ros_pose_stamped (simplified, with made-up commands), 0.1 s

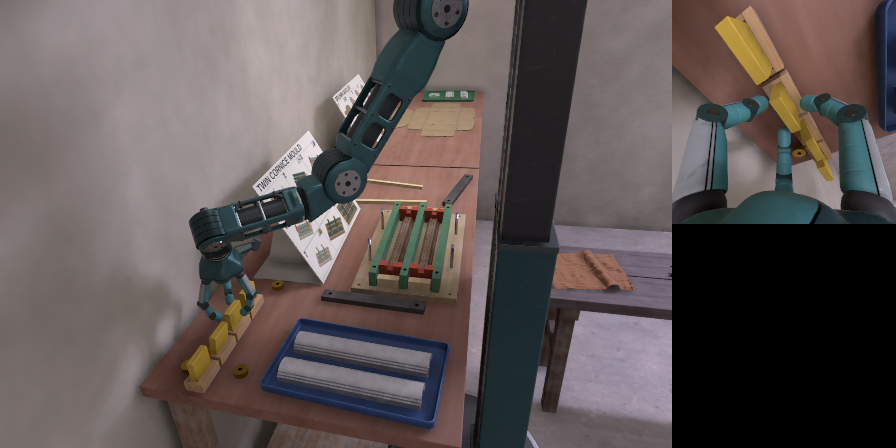R 481 213 63, 0 0 -100, -49 87 0, 44, tips 0 -30 152, 26 15 153, -27 15 152. Base. Camera -6 945 701, 26 -84 -47, -96 -26 -8
pose: {position: {x: 0.4812, y: 0.2134, z: 0.0630}, orientation: {x: -0.254, y: 0.967, z: 0.001, w: 0.001}}
gripper: {position: 0.0445}
thumb: {thumb_x: 0.0000, thumb_y: -0.0303, thumb_z: 0.1521}
index: {index_x: 0.0265, index_y: 0.0153, index_z: 0.1525}
middle: {middle_x: -0.0267, middle_y: 0.0154, middle_z: 0.1521}
base: {forward: 0.0000, left: 0.0000, turn_left: 0.000}

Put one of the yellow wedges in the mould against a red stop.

pose: {position: {x: 0.4811, y: 0.2135, z: 0.0629}, orientation: {x: -0.254, y: 0.967, z: 0.001, w: 0.001}}
gripper: {position: 0.0240}
thumb: {thumb_x: 0.0000, thumb_y: -0.0193, thumb_z: 0.1521}
index: {index_x: 0.0185, index_y: 0.0103, index_z: 0.1535}
middle: {middle_x: -0.0167, middle_y: 0.0094, middle_z: 0.1521}
